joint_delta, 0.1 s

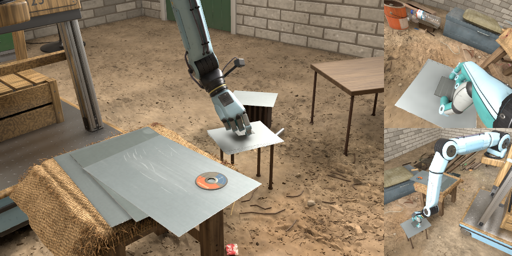R joints -60 83 7 82 78 -42 7, 656 482 209, 13 32 -94, 91 -41 -1, 31, tips 15 16 110, 15 78 111, 6 45 62, -10 43 56, -22 42 51. Torso joints 280. Camera 1430 -403 796, -68 59 -44, 67 74 -5

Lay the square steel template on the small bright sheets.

R494505492495505506502485t500503500i500496499m500500501r500500500l500500500 T499
